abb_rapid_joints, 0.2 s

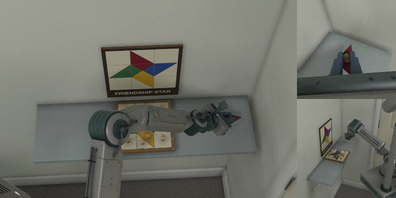R joints -37 56 -47 98 -32 -10 -105, 759 -14 71, 74 -27 -61, -34 -94 0, 14. Torso joints 490. Camera -99 -293 1641, 41 31 -86, 61 -79 0
MoveAbsJ [-37.1,55.7,-47.0,98.2,-32.0,-10.4,-104.8], vmax, fine, tool0;
g_MoveTo 14.3;
Set_torso [490.1];

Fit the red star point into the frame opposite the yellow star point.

MoveAbsJ [-38.9,52.5,-47.6,103.5,-36.0,-19.6,-108.9], vmax, fine, tool0;
g_MoveTo 7.0;
